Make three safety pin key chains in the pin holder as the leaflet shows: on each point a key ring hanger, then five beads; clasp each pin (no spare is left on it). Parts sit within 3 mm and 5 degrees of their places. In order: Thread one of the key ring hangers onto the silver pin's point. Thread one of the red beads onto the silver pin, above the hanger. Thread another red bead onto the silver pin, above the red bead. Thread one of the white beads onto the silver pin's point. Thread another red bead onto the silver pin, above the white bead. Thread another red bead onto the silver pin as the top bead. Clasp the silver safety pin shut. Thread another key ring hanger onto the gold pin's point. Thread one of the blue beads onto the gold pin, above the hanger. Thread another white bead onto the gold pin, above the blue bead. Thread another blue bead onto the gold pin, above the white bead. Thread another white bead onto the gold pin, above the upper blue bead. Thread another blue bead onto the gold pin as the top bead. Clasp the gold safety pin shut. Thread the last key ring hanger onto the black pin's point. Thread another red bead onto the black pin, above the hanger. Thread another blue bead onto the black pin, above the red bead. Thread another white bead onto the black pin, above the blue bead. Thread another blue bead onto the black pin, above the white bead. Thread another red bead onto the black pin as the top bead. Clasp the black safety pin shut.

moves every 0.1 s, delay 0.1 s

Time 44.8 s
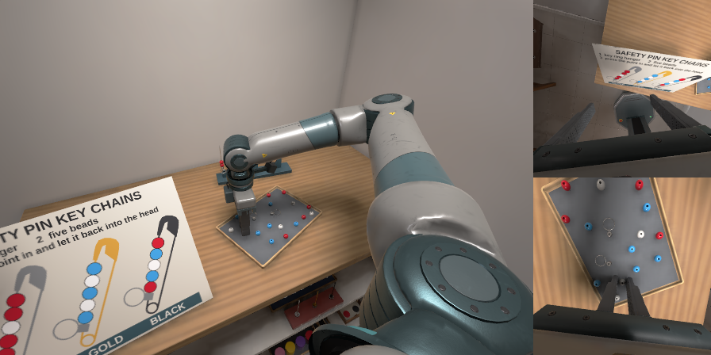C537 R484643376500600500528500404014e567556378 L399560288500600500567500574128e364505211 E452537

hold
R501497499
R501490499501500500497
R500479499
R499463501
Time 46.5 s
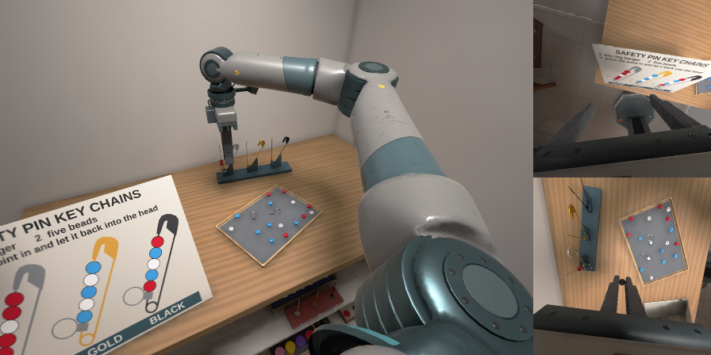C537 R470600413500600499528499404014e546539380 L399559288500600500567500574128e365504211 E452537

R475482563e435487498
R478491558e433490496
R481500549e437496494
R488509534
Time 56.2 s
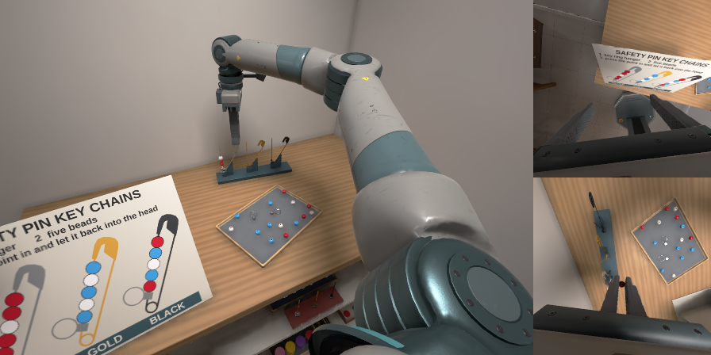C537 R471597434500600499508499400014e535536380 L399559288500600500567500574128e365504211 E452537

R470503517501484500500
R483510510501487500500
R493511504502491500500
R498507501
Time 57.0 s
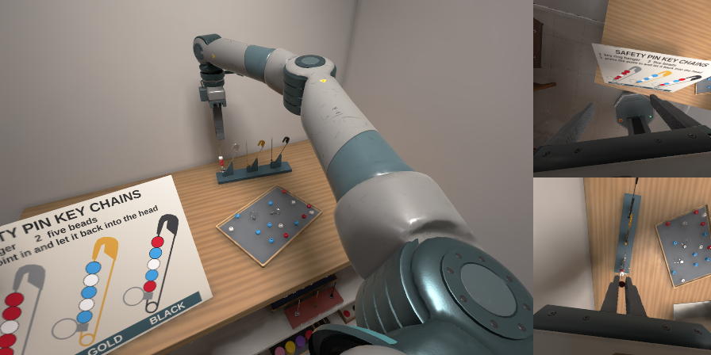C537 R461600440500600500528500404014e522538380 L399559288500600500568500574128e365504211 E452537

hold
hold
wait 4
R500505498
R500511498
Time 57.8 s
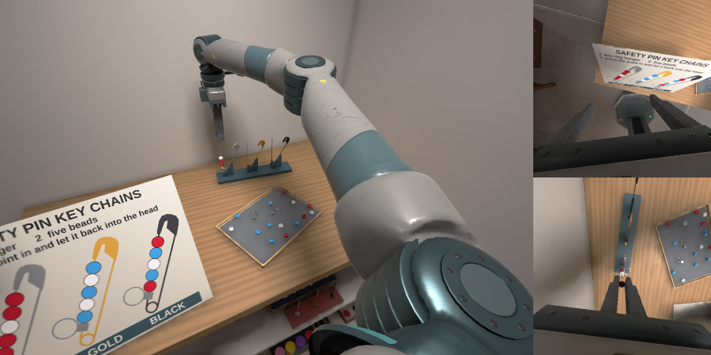C537 R461600440500600500528500404014e522538380 L399559288500600500567500574128e365504211 E452537

R500515498
R500515498
R500514498
R501514498
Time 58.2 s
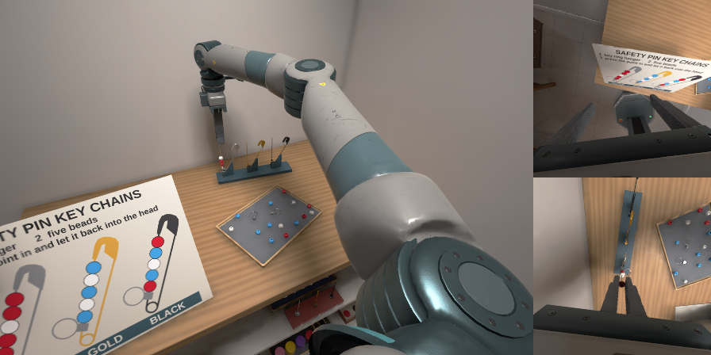C537 R461605440500600500528500404014e523540380 L399559288500600500567500574128e365504211 E452537

R501516498
R501519498
R500521498
R500522498
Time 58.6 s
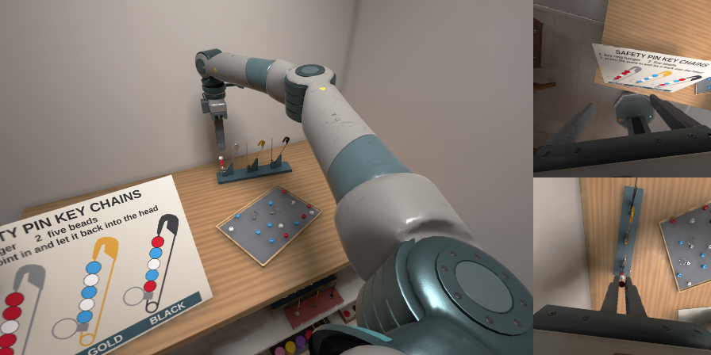C537 R461610440500600500528500404014e524543380 L399559288500600500567500574128e365504211 E452537

R500518499
R500513499
R501507498
R501503498
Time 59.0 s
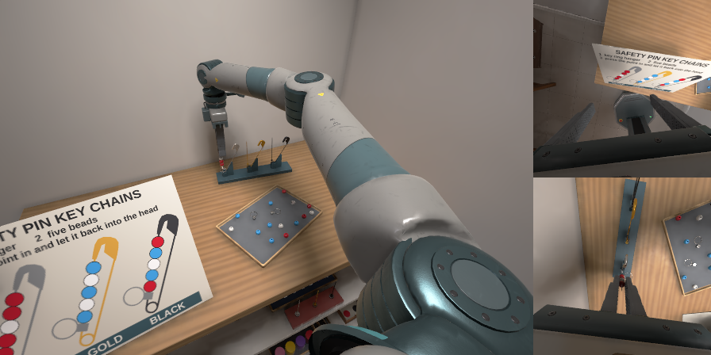C537 R461616440500600500528500404014e524546381 L399559288500600500567500574128e365504211 E452537

hold
hold
hold
R500499498500500500507
R500498498
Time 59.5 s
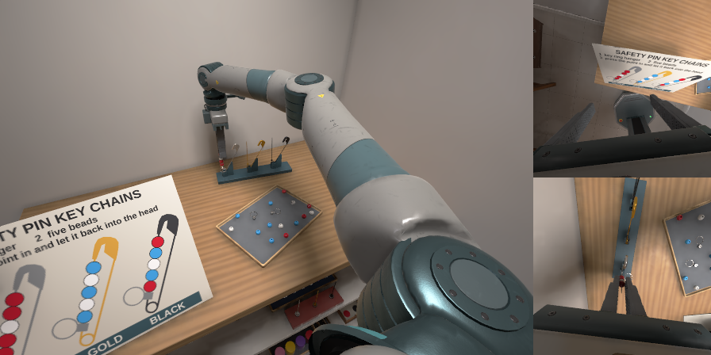C537 R461617440500600500528500404014e524546381 L399559288500600500567500574128e365504211 E452537

hold
hold
R500493498
R500485498
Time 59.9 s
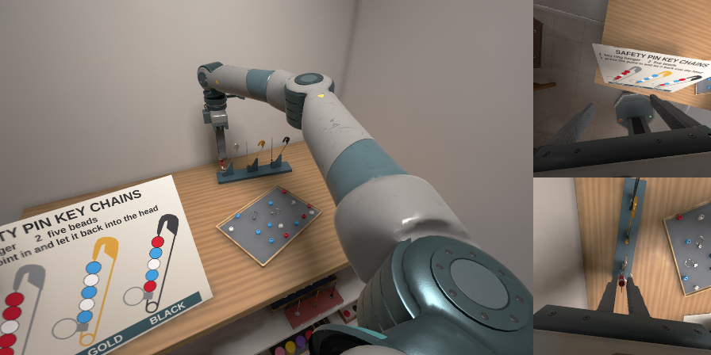C537 R461617440500600500528500404021e524546381 L399559288500600500567500574128e365504211 E452537

R500473498
R500461498
R504453494500502500500e498476497
R510449486500504500500
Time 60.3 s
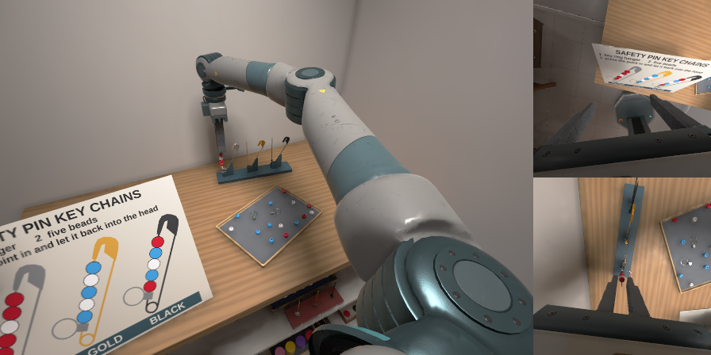C537 R461607440500600500528500404021e524541380 L399559288500600500567500574128e365504211 E452537

R520458473500507500500
R530473460500509500500
R537491451500512500500
R540503446499515500500
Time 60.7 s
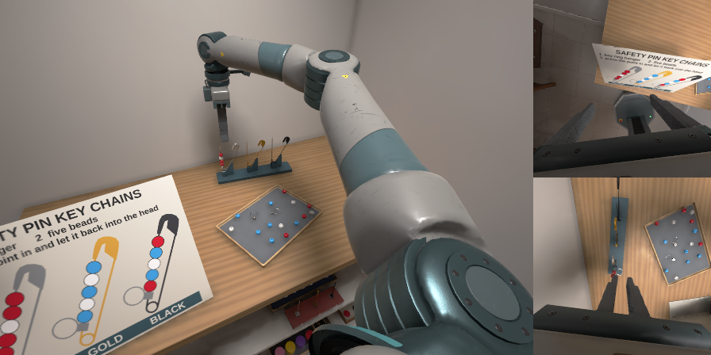C537 R467597432500600501521501402021e533535380 L399559288500600500567500574128e365504211 E452537

R541511444499517500500
R541514444498519500500
R541517444499521500500
R541518444498522500500e554512489
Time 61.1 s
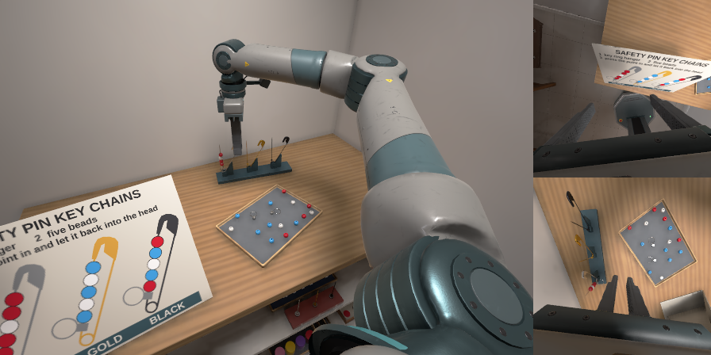C537 R480600415500600501502501400021e555537379 L399559288500600500567500574128e365504211 E452537

R540520444499523500500e549512488
R540521445498523500500e548513486
R540523445499524500500
R540523446499524500500
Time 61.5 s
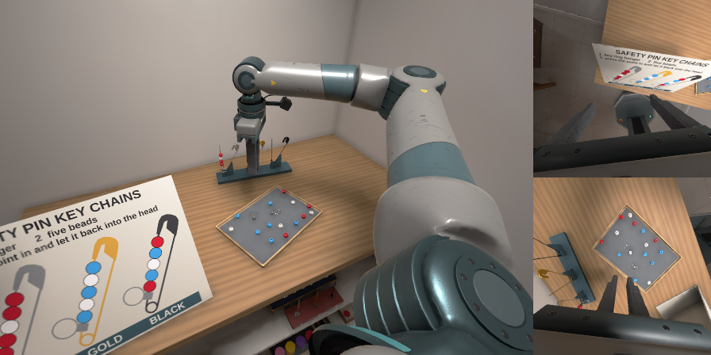C537 R492607398500600501478501403021e573541375 L399559288500600500567500574128e364504211 E452537

R539525447499523500500
R538527447498522500500
R537532450498521500500
R534538454499520500500
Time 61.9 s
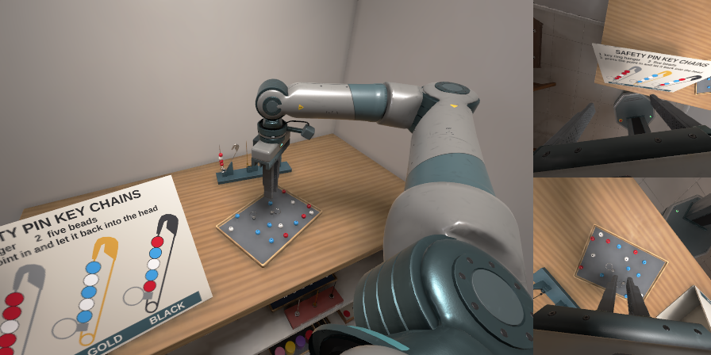C537 R505615382500600501454501411021e587547369 L399559288500600500567500574128e364504211 E452537

R528543462499518499500
R520546472499516499500
R512541482499513500500
R506533490499511500500
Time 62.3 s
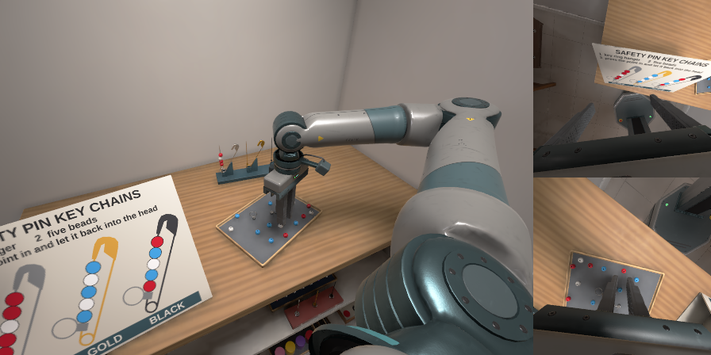C537 R513629371500600500437500422021e597553364 L399559288500600500567500574128e364504212 E452537

R503522494500508500500
R501512497
R500506498
hold
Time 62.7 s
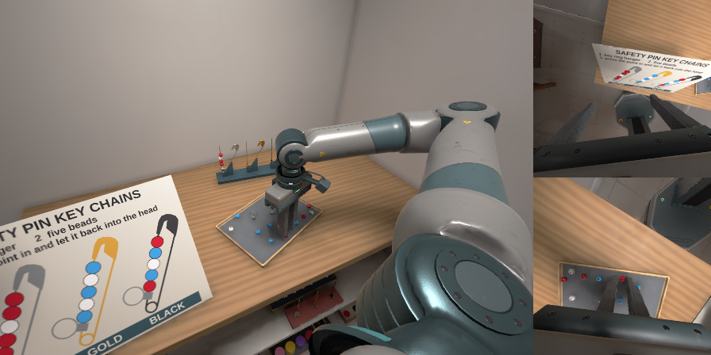C537 R514636369500600500431500428021e598555363 L399559288500600500567500574128e364504211 E452537

hold
R500499499
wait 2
R500506499
R500513500
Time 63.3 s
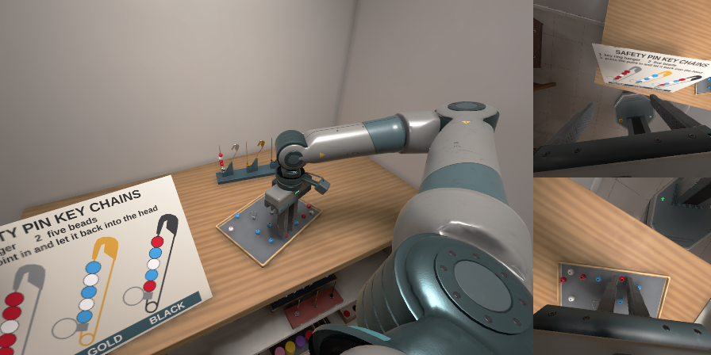C537 R514637369500600500431500428021e598555363 L399559288500600500567500574128e364504211 E452537

R500516500
R500513500
R500507499
hold
